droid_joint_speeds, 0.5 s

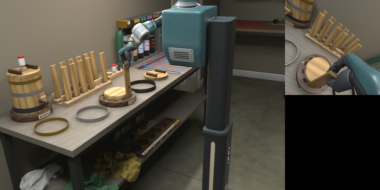R joints 94 60 -110 130 43 -71 88, 477 -164 212, 0 0 -100, 99 -11 0, 8, tips 15 32 125, 25 54 127, 6 56 126, -11 43 56, -22 42 51. Torso joints 840. Base. Camera -405 1152 676, 47 -80 -37, -87 -49 -4

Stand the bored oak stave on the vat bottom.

[0.16, 0.03, 0.04, 0.01, 0.20, -0.04, -0.10, 0.75, -0.002, -0.019, 0.001, 0.001, 0.033, 0.001, 0.000, 0.023, 0.001, -0.001, 0.000, 0.006, 0.000, 0.000, 0.000, 0.003, 0.000, 0.000, 0.000]
